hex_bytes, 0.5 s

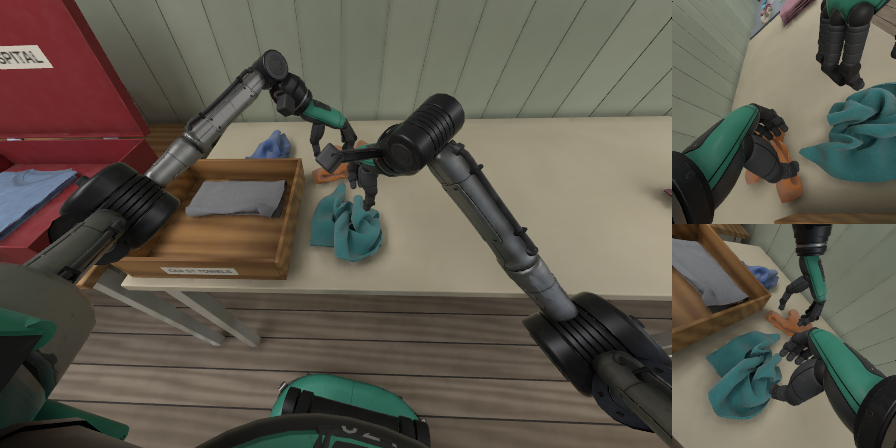R 42 314 336, -3 100 7, -27 -7 96, 48, tips 15 15 125, 21 78 125, 4 78 125, -13 79 121, -28 81 109. L -15 328 496, 5 100 0, -98 5 -21, 52, tips 15 -14 124, 21 -80 125, 4 -80 125, -13 -81 122, -28 -83 109. Base. Head 12 42. Camera 465, -2 77 63, 100 3 0

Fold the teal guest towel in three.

B008C598F89A7DC6D48088008008008008008008008008008008008008008008007B77929B87927E8BAA763800800800800800800800800800800800800800800800800800800800800
